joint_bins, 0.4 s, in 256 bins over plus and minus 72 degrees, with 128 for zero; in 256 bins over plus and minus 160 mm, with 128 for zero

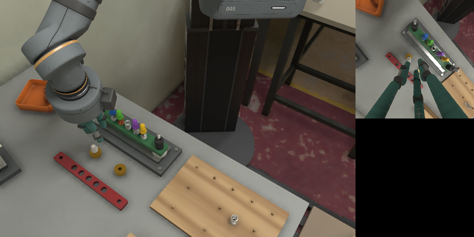R joints 38 0 52 79 -29 70 -103, 468 -371 131, -24 -1 -97, -77 62 18, 28. Torso joints 840. Base. Camera 940 -192 737, -64 2 -77, 3 100 0

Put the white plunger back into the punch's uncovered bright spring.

126 128 140 121 120 122 138 55 128 128 128 128
